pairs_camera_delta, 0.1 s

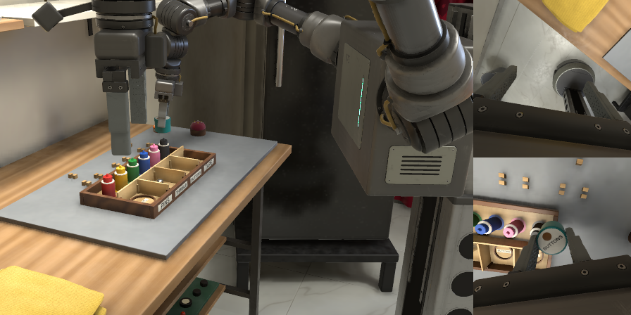R -205 -104 1446, -14 92 36, -1 -36 93, 44. L -129 -36 635, -2 93 36, -1 -36 93, 110. Camera 549, 2 -93 -36

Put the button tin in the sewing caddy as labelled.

R: position x=+17 y=+15 z=-52 rotation rx=+0.1 ry=-5.6 rz=-2.1 grip=-10 | L: position x=+0 y=+0 z=+0
